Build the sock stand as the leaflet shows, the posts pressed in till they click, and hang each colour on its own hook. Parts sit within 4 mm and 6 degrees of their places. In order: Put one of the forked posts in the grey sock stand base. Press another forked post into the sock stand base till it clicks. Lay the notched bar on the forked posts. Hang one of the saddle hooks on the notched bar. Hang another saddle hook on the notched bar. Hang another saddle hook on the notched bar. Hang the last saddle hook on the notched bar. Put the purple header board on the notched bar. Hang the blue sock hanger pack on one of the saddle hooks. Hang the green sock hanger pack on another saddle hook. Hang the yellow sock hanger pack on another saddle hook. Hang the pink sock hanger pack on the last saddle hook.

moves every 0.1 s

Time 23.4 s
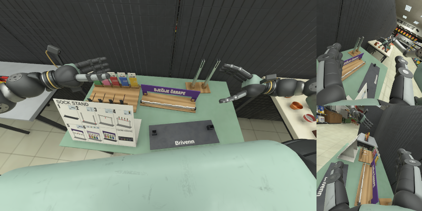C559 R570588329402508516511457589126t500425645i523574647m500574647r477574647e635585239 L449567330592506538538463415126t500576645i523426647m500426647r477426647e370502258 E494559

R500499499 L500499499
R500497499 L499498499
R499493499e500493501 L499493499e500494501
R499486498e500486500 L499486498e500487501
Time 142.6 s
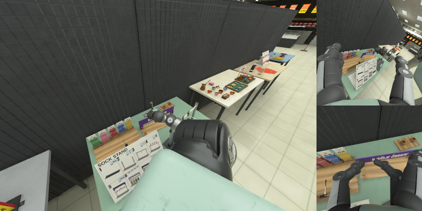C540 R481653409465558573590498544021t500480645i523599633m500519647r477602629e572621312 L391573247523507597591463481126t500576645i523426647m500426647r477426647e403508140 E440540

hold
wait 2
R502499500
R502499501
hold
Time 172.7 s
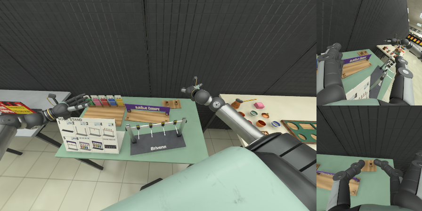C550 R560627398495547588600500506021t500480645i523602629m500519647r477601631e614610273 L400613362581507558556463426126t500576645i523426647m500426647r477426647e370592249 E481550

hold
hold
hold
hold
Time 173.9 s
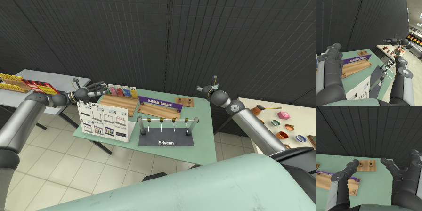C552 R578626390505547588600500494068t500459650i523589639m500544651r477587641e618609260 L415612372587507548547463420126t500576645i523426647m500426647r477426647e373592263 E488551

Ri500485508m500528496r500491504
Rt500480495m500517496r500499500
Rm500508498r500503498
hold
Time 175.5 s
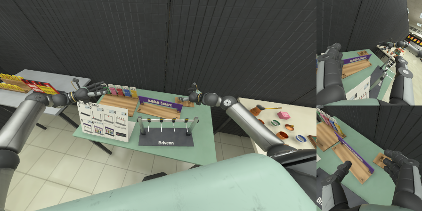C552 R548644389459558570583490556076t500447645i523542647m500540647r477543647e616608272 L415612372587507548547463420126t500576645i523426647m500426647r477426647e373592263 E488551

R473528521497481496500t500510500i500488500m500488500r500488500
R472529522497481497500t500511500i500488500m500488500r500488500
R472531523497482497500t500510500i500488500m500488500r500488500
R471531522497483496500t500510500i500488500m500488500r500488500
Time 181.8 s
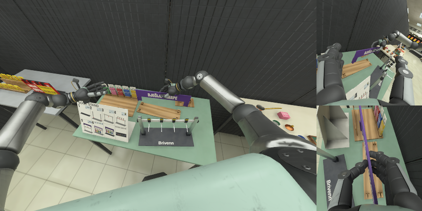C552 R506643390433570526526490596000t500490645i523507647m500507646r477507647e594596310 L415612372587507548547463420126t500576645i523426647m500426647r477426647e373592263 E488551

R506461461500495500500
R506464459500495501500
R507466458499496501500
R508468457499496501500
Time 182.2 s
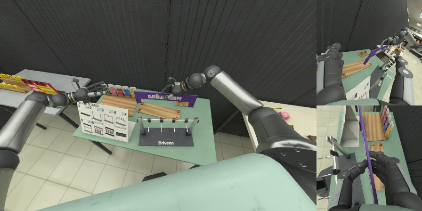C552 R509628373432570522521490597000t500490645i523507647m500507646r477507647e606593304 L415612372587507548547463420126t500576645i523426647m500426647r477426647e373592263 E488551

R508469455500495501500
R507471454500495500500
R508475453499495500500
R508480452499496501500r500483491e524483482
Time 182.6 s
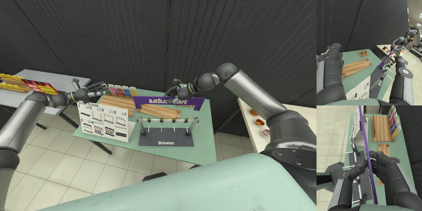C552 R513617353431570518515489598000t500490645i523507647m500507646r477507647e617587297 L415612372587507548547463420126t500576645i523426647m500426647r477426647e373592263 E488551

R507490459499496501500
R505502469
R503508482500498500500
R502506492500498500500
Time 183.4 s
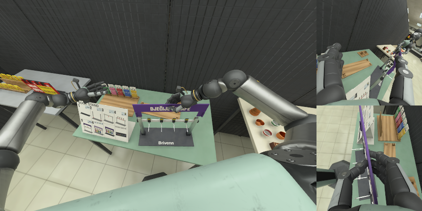C552 R515618342430570515511490599000t500490645i523507647m500507646r477507647e624583289 L415612372587507548547463420126t500576645i523426647m500426647r477426647e373592263 E488551

hold
R499504499500501501500
R498509499501501502500
R498511499
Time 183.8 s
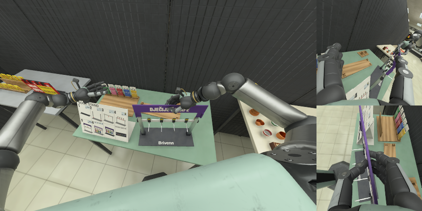C552 R514621342429569516512490599000t500490645i523507647m500507646r477507647e625583288 L415612372587507548547463420126t500576645i523426647m500426647r477426647e373592263 E488551

R500510499
R500510498
R500510498
R500511498
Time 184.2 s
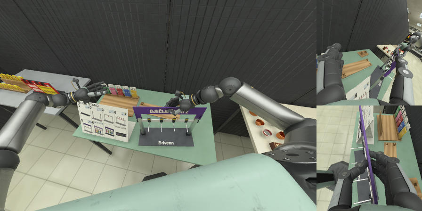C552 R514626342429569516512490599000t500490645i523507647m500507646r477507647e625585286 L415612372587507548547463420126t500576645i523426647m500426647r477426647e373592263 E488551

R501511498
R501510499
R501509499
R500505499
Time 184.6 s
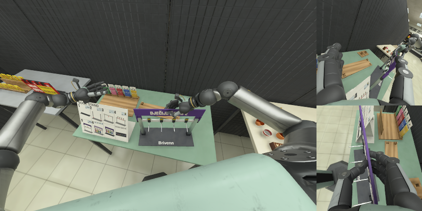C552 R514630342429568516512489599000t500490645i523507647m500507646r477507647e624587285 L415612372587507548547463420126t500576645i523426647m500426647r477426647e373592263 E488551

hold
Rt500528483
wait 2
R500501498t500515493i500490496m500492497r500491496
Rt500501500i500499500m500499500r500499500
Rt500499500i500501500m500501500r500501500
hold
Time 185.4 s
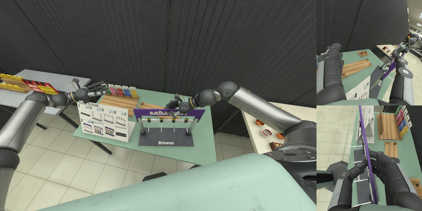C552 R514630342429568516512489599002t500489645i523508648m500508647r477508647e624587285 L415612372587507548547463420126t500576645i523426647m500426647r477426647e373592263 E488551

Rt500500499i500501499m500501499r500501499
Rt500499499
Rt500496500i500505500m500505500r500505500
Rt500491500i500511500m500510501r500511500
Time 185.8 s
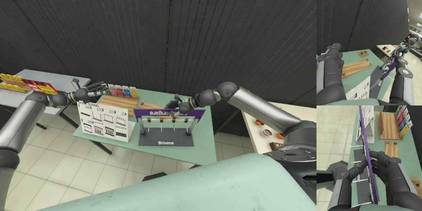C552 R514631342429568516512490599005t500487645i523510647m500510646r477510647e624587285 L415612372587507548547463420126t500576645i523426647m500426647r477426647e373592263 E488551

Rt500490500i500510500r500510500
Rt500494500i500506500m500506500r500506500
Rt500498500
hold
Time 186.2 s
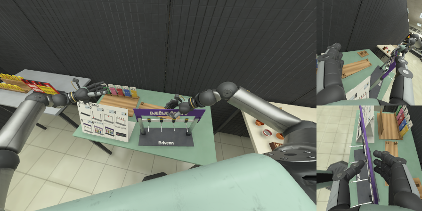C552 R514631342429568516512490599021t500479645i523518647m500518646r477518647e624587285 L415612372587507548547463420126t500576645i523426647m500426647r477426647e373592263 E488551

R504493499
R510482499
R516470499
R519461499
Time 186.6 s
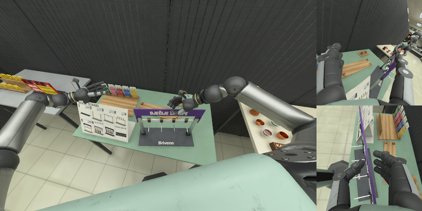C552 R519622342429569516512489599021t500480645i523518647m500518646r477518647e627582284 L415612372587507548547463420126t500576645i523426647m500426647r477426647e373592263 E488551

R515455499
R506453499
R499457499
R497464499
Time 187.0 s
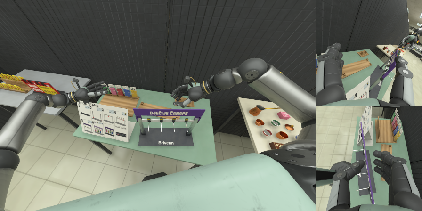C552 R521603342429569516512489599021t500480645i523518647m500518646r477518647e629574286 L415612372587507548547463420126t500576645i523426647m500426647r477426647e373592263 E488551

R498475499
R500490499
R501497499
hold
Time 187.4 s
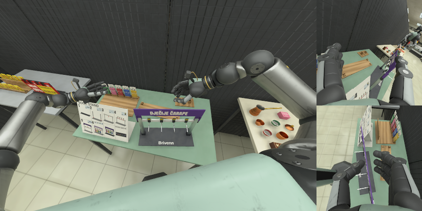C552 R521599342429569516512489599021t500480645i523518647m500518646r477518647e628573288 L415612372587507548547463420126t500576645i523426647m500426647r477426647e373592263 E488551

hold
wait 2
R500500499
R500501499
hold
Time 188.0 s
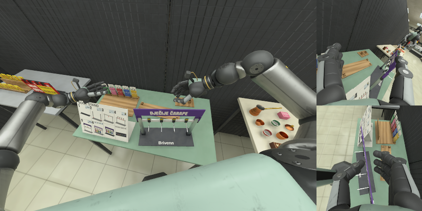C552 R521599342429569516512489599021t500480645i523518647m500518646r477518647e628573288 L415612372587507548547463420126t500576645i523426647m500426647r477426647e373592263 E488551

hold
hold
B501503498
B504510491
B508521481
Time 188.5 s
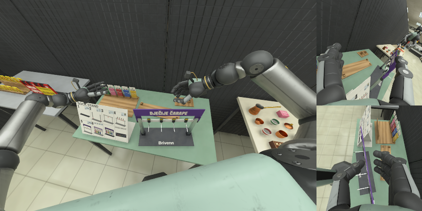C552 R520599342429568516512489599021t500480645i523518647m500518646r477518647e627573290 L414612372587507548547463420126t500576645i523426647m500426647r477426647e372592262 E488551

B513532471
B517542463
B521550456
B523555451
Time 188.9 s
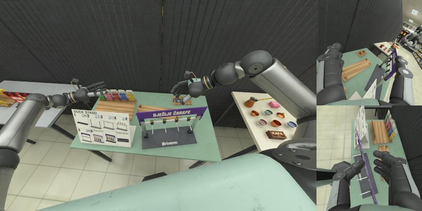C552 R520599342429569516512489599021t500480645i523518647m500518646r477518647e629574291 L414612373587507548547463420126t500576645i523426647m500426647r477426647e375591261 E488551

B525558448
B526560445
B526558446
B523554450
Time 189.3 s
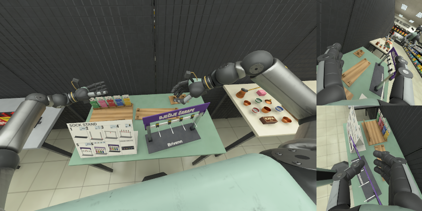C552 R521599343429569516512489599021t500480645i523518647m500518646r477518647e630573291 L415612373587507548547463420126t500576645i523426647m500426647r477426647e376592261 E488551

B520549456
R503499498 B518543462
B514534469
B509523479
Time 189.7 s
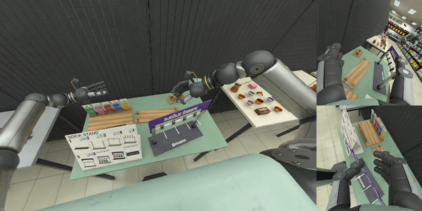C552 R522599342429569516512489599021t500480645i523518647m500518646r477518647e631573289 L416612372587507548547462420126t500576645i523426647m500426647r477426647e376592262 E488551

B505512489
B502506494
B499510491
B498522482
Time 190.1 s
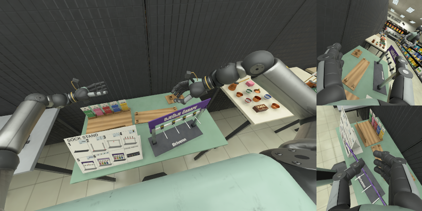C552 R521599342429568516512490599021t500480645i523518647m500518646r477518647e627573289 L414612372587507548547463420126t500576645i523426647m500426647r477426647e372592262 E488551

B499534472
B499544464
B499552458
B500559452
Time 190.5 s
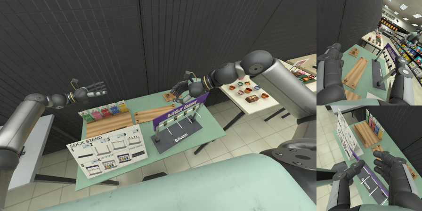C552 R520599342429569516512489599021t500480645i523518647m500518646r477518647e629573292 L414612372587507549547463420126t500576645i523426647m500426647r477426647e375591262 E488551

B500562449
B500562448
B500562448
B500559450
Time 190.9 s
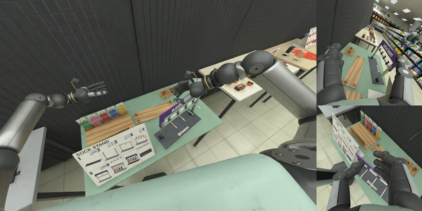C552 R521599342429569516512489599021t500480645i523518647m500518646r477518647e630573292 L415612372587507548547463420126t500576645i523426647m500426647r477426647e375592262 E488551

B499554455
B499545462
B500537470
B500527477
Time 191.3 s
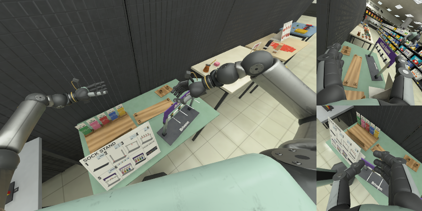C552 R521599343429569516512489599021t500480645i523518647m500518646r477518647e630573290 L415612373587507548547463420126t500576645i523426647m500426647r477426647e375592263 E488551

B499515487
hold
hold
hold
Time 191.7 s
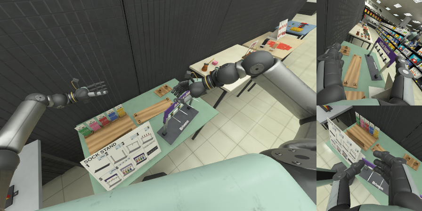C552 R521599342429569516512489599021t500480645i523518647m500518646r477518647e628573288 L415612372587507548547463420126t500576645i523426647m500426647r477426647e373592263 E488551

hold
hold
hold
hold
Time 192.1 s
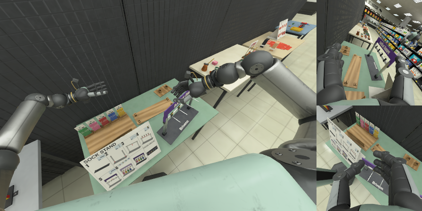C552 R521599342429569516512489599021t500480645i523518647m500518646r477518647e628573288 L415612372587507548547463420126t500576645i523426647m500426647r477426647e373592263 E488551

hold
hold
L490502494500499504500t500499500i500501500m500501500r500501500
L478507489500499509500t500495500i500505500m500505500r500505500
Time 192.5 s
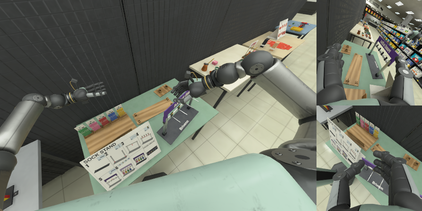C552 R521599342429569516512489599021t500480645i523518647m500518646r477518647e628573288 L411613371586511549550465421126t500575645i523427647m500427647r477427647e372591262 E488551

L471518487500498512500t500492500i500508500m500508500r500508500
L469529488500497514500t500490500i500510500m500510500r500510500
L470538490499497516500t500490500i500510500m500510500r500510500
L472540492499497517500t500491500i500511500m500511500r500511500
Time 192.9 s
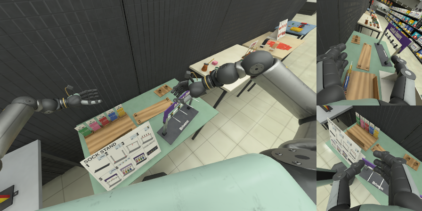C552 R521599342429569516512489599021t500480645i523518647m500518646r477518647e628573289 L399628367580529552559476423108t500564645i523439647m500439647r477439647e368587259 E488551

L475542493499498518500t500493500i500511500m500511500r500511500
L477543493499498518500t500494500i500511500m500511500r500511500
L479545495500497518500t500494500i500511500m500511500r500511500
L481545496500497517500t500493500i500511500m500511500r500511500
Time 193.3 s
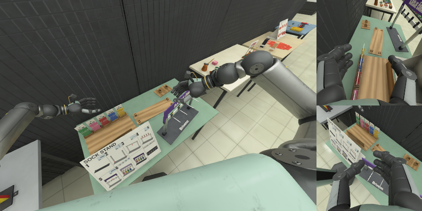C552 R521599342429569516512489599021t500480645i523518647m500518646r477518647e628573289 L388647365568549555566492425088t500557646i523452647m500452647r477452647e367586258 E488551

L484546497499497516500t500492499i500511500m500511500r500511500
L488543500499497515500t500491499i500512500m500512500r500512500
L495536503500498513500t500490500i500512500m500512500r500512500
L501527505500498510500t500490500i500512500m500512500r500512500
